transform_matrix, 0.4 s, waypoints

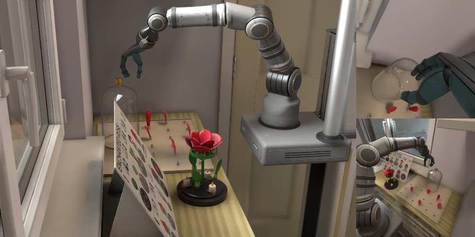R 581 -23 284, -4 3 -100, 80 -60 -5, 35, tips 13 16 104, 17 63 106, 3 63 105. Base. Camera 626 1455 711, -13 -92 -37, -99 13 1
matrix: 0.599 0.799 -0.044 0.581 0.800 -0.599 0.029 -0.023 -0.003 -0.052 -0.999 0.284; gripper: 0.035; thumb: 0.013 0.016 0.104; index: 0.017 0.063 0.106; middle: 0.003 0.063 0.105
base: 0.000 0.000 0.000

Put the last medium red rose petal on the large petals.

matrix: 0.344 0.939 -0.003 0.627 0.939 -0.344 0.003 -0.087 0.002 -0.004 -1.000 0.278; thumb: 0.012 0.016 0.104
